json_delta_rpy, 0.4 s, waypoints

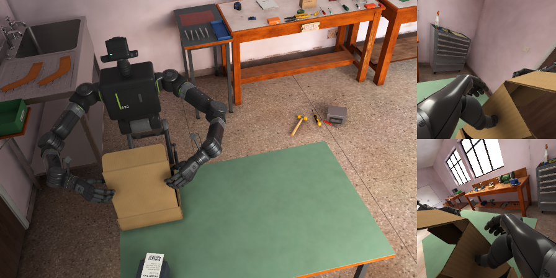R 617 -117 294, -28 82 -50, 93 36 8, 61, tips 16 9 124, 21 85 126, 4 85 126, -13 85 122, -28 87 109. L 615 149 295, -25 -83 -49, -94 33 -8, 60, tips 16 -9 124, 21 -84 126, 4 -85 125, -13 -85 122, -28 -88 109. Base. Camera 1712 236 1499, -73 7 -68, 17 98 -8

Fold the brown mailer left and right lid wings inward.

{"right": {"position": {"x": -15.7, "y": 0.9, "z": -4.2}, "rotation": {"roll": 0.1, "pitch": -4.0, "yaw": -0.2}, "grip": 0.61, "thumb": {"thumb_x": 2.6, "thumb_y": 1.8, "thumb_z": 0.2}, "index": {"index_x": 0.0, "index_y": 0.2, "index_z": 0.0}, "middle": {"middle_x": 0.0, "middle_y": -0.2, "middle_z": -0.1}, "ring": {"ring_x": -0.1, "ring_y": 0.2, "ring_z": 0.0}, "little": {"little_x": 0.5, "little_y": -0.5, "little_z": -0.1}}, "left": {"position": {"x": -16.0, "y": -2.4, "z": -4.0}, "rotation": {"roll": 0.0, "pitch": -4.1, "yaw": 0.3}, "grip": 0.61, "thumb": {"thumb_x": 2.0, "thumb_y": -1.9, "thumb_z": 1.0}, "index": {"index_x": -0.3, "index_y": 0.2, "index_z": -0.1}, "middle": {"middle_x": 0.0, "middle_y": -0.2, "middle_z": 0.0}, "ring": {"ring_x": -0.1, "ring_y": 0.0, "ring_z": -0.5}, "little": {"little_x": 0.0, "little_y": -0.1, "little_z": 0.0}}, "base": {"forward": 0.1, "left": 0.2, "turn_left": 0.0}}
